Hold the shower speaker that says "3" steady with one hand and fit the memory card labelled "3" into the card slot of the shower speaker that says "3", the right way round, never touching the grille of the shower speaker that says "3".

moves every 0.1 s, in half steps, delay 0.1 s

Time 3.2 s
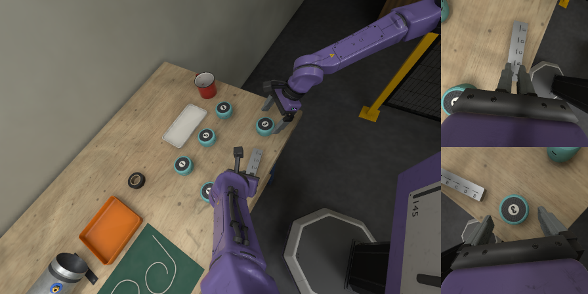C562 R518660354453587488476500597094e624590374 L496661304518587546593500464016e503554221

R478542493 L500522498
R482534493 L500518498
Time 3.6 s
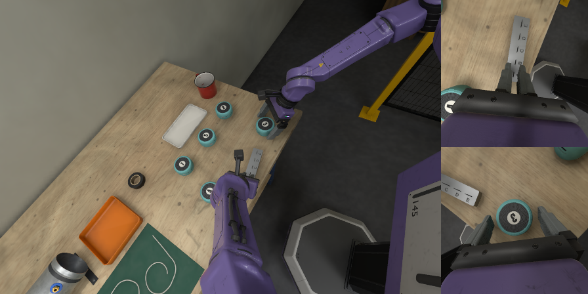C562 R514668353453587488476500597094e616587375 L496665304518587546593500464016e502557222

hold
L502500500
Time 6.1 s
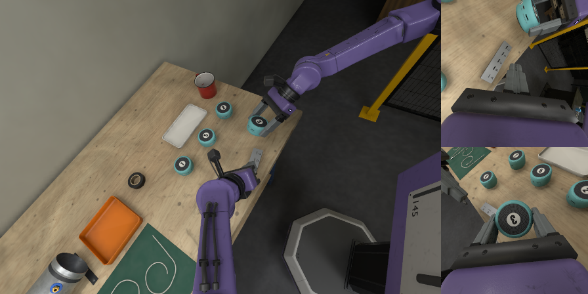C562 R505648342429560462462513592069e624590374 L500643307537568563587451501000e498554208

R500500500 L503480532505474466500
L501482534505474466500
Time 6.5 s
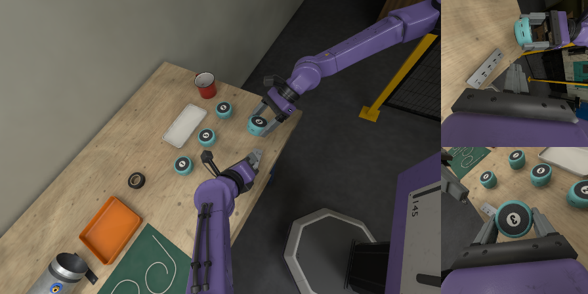C562 R505648342429560462462513592069e624590374 L501639313540557572572432514000e494560207

L499490538505474466500
L499494538503474466500
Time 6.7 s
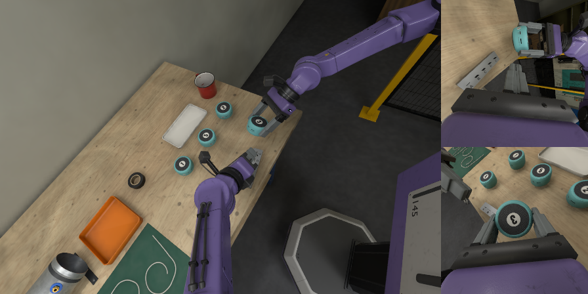C562 R505648342429560462462513592069e624590374 L501639316540553575566427517000e494561207

L499496538503474466500
L499498538505474468500
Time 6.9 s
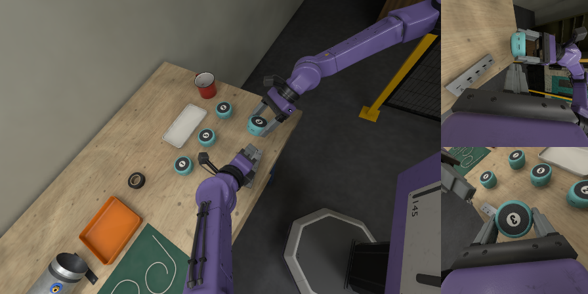C562 R505648342429560462462513592069e624590374 L501638320539547579553418522000e492566208

L499500534505476470500
L497500528505480474500
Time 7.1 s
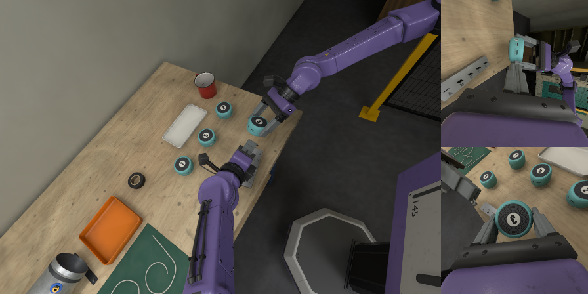C562 R505648342429560462462513592069e624590374 L501638323537543582546415524000e491568208

L497500522503484480500
L500502514502490486500
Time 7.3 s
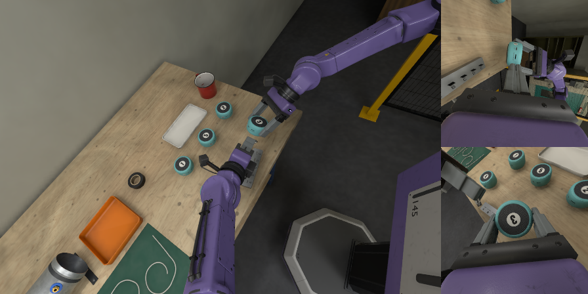C562 R505648342429560462462513592069e624590374 L500638325535539585537411526000e490571208

hold
hold
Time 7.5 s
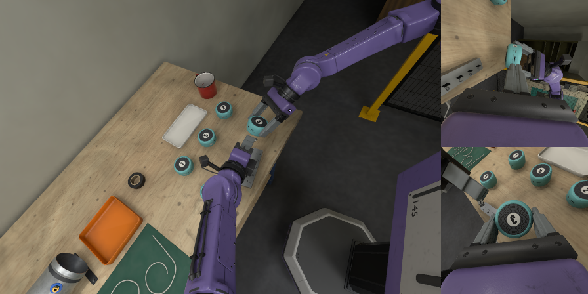C562 R505648342429560462462513592069e624590374 L500639327534538586533409527000e489574208

hold
hold
hold
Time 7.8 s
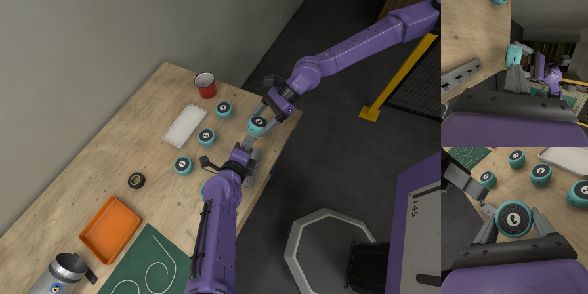C562 R505648342429560462462513592069e624590374 L500639327534537586533409526000e489574208

L502498500
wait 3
L496500506
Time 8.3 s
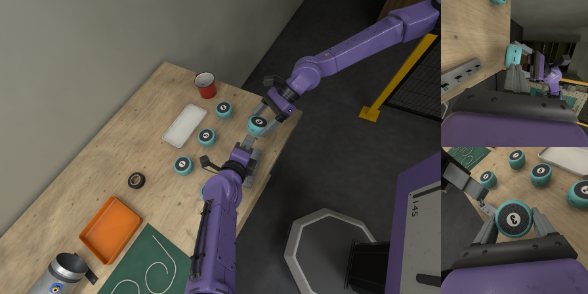C562 R505648342429560462462513592069e624590374 L500638327534537586533409526000e489574208

L490500516
L483502525
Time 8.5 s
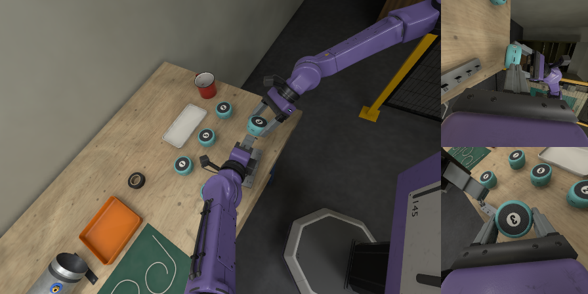C562 R505648342429560462462513592069e624590374 L500638327534537586533409526000e489574208

L479504531
L483504533
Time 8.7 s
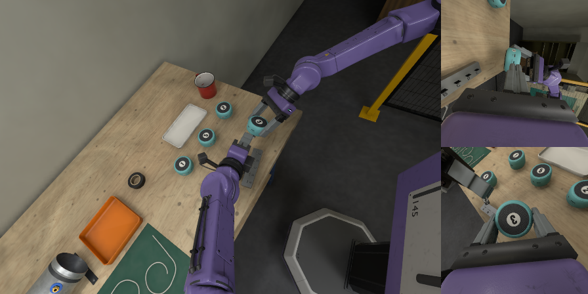C562 R505648342429560462462513592069e624590374 L498639331535537586533409526000e490575212

L487504530
L495504520
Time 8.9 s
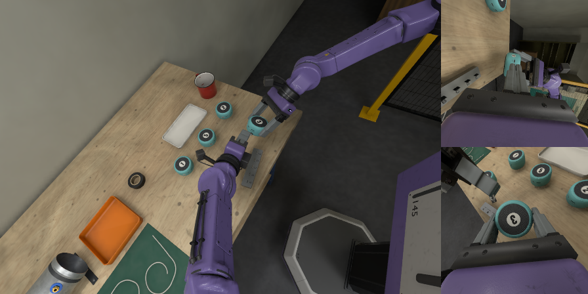C562 R505648342429560462462513592069e624590374 L497639333535537586533409526000e490575214

L502504512
hold
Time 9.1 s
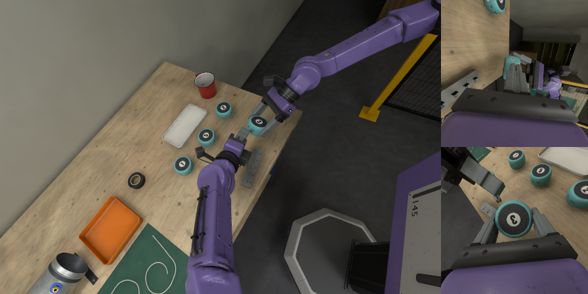C562 R505648342429560462462513592069e624590374 L496639335535537586533409526000e491576216

hold
hold
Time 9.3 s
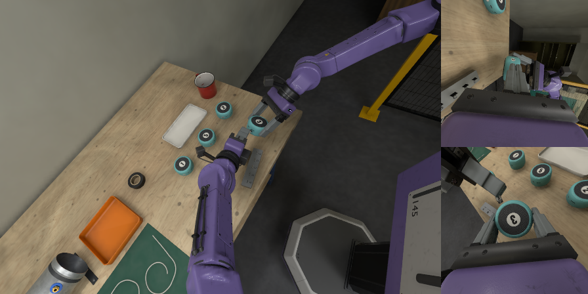C562 R505648342429560462462513592069e624590374 L497640335534537586533409526000e491576217

L502502500
hold
L504502502
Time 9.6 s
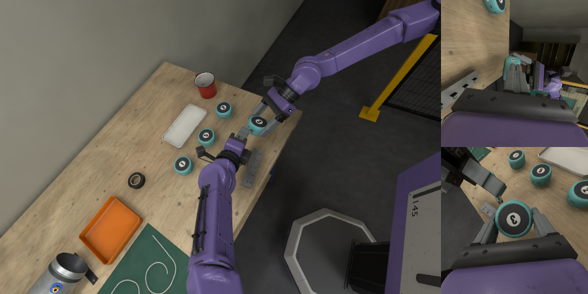C562 R505648342429560462462513592069e624590374 L497640335534537586533409526000e491576217

L504502502
L506502504
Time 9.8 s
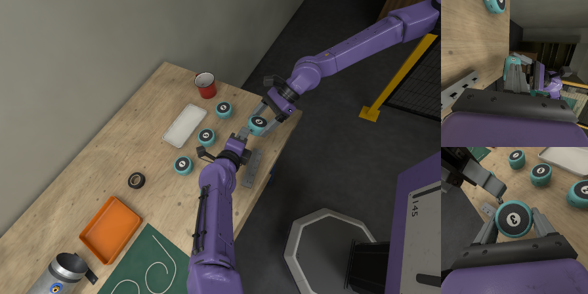C562 R505648342429560462462513592069e624590374 L497640335534537586533409526000e491577217

L506502504
L506502504
